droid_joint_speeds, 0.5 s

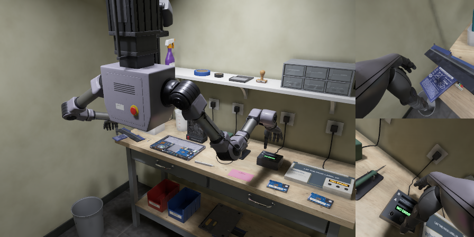R joints 23 24 88 24 -74 -1, 592 -424 139, 0 0 -100, 100 0 0, 96, tips 15 -12 123, 26 105 124, 5 106 125, -16 106 122, -40 102 103. L joints -31 54 109 9 -72 98, 322 582 66, 0 0 -100, -36 -93 0, 89, tips 15 5 124, 25 -99 125, 5 -99 125, -16 -100 122, -39 -97 106. Torso joints 687. Base. Camera -863 -839 858, 75 55 -37, 58 -81 -2

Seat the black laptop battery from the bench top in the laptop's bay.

[0.00, 0.00, 0.00, 0.00, 0.00, 0.00, 0.00, 0.000, 0.000, 0.000, 0.000, 0.000, 0.000, 0.000, 0.000, 0.000, 0.000, 0.000, 0.000, 0.000, 0.000, 0.000, 0.22, -0.28, -0.17, -0.14, -0.15, -0.04, 0.07, 0.000, 0.000, 0.000, 0.000, 0.000, 0.000, 0.000, 0.000, 0.000, 0.000, 0.000, 0.000, 0.000, 0.000, 0.000, 0.000, 0.000, 0.000, 0.000]
